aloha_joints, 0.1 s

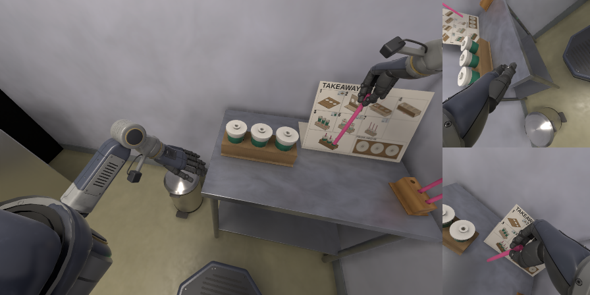R joints 50 96 -67 72 78 -78 16, 619 -298 347, 0 0 -100, 99 10 0, 2, tips 15 38 124, 21 54 125, 3 56 126, -13 50 122, -28 51 109. L joints 76 46 -77 109 67 -90 -56, 405 251 101, 11 22 -97, -25 95 19, 29, tips 56 -104 74, 27 -143 97, 5 -153 101, -18 -145 97, -40 -123 85. Torso joints 592. Base. Camera 109 16 649, 63 14 -77, 21 -98 0
[1.328, 0.811, -1.351, 1.901, 1.164, -1.566, -0.978, 0.31, 0.056, -0.104, 0.074, 0.027, -0.143, 0.097, 0.005, -0.153, 0.101, -0.018, -0.145, 0.097, -0.040, -0.123, 0.085, 0.866, 1.676, -1.176, 1.250, 1.364, -1.359, 0.281, 0.02, 0.015, 0.038, 0.124, 0.021, 0.054, 0.125, 0.003, 0.056, 0.126, -0.013, 0.050, 0.122, -0.028, 0.051, 0.109, 0.592, 0.000, 0.000, 0.000]

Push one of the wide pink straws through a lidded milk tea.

[1.328, 0.813, -1.349, 1.903, 1.166, -1.568, -0.976, 0.31, 0.056, -0.104, 0.074, 0.027, -0.143, 0.098, 0.005, -0.153, 0.102, -0.017, -0.145, 0.097, -0.040, -0.123, 0.085, 0.773, 1.696, -1.203, 1.253, 1.378, -1.341, 0.309, 0.00, 0.015, 0.046, 0.121, 0.021, 0.049, 0.124, 0.005, 0.051, 0.124, -0.012, 0.050, 0.122, -0.027, 0.052, 0.109, 0.591, 0.000, 0.000, 0.000]
